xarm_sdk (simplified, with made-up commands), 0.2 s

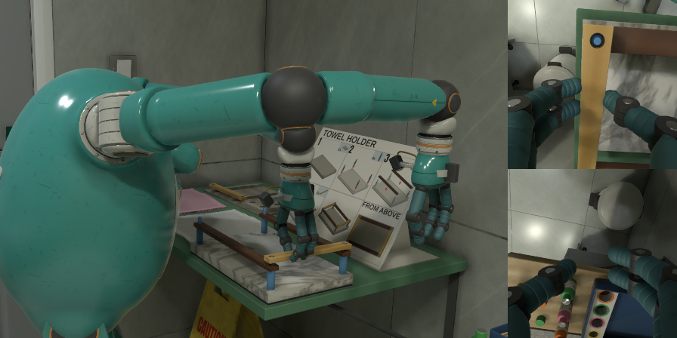R 524 -396 178, 1 0 -100, 87 50 1, 29, tips 0 -24 145, 12 23 146, -12 23 146. L 347 -212 96, 2 0 -100, -27 96 0, 17, tips 0 17 145, 12 -16 146, -12 -17 146. Base. Camera -77 -1309 507, 29 94 -21, 96 -29 3
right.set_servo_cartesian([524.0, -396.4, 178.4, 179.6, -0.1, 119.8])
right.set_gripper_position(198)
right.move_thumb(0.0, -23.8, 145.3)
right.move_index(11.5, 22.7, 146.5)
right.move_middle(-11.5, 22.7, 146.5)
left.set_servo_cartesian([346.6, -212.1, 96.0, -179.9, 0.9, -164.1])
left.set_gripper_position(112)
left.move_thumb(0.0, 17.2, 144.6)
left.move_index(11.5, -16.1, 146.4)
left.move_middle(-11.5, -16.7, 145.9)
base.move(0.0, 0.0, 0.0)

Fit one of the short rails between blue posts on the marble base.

right.set_servo_cartesian([523.9, -396.5, 178.3, 179.6, -0.1, 119.8])
right.set_gripper_position(199)
right.move_index(11.5, 22.9, 146.2)
right.move_middle(-11.5, 22.9, 146.2)
left.set_servo_cartesian([346.6, -212.1, 92.0, -180.0, 0.8, -164.2])
left.set_gripper_position(14)
left.move_thumb(0.0, 1.9, 137.8)
left.move_index(11.5, -2.1, 141.3)
left.move_middle(-11.5, -4.9, 141.5)
base.move(-0.1, 0.2, 0.0)
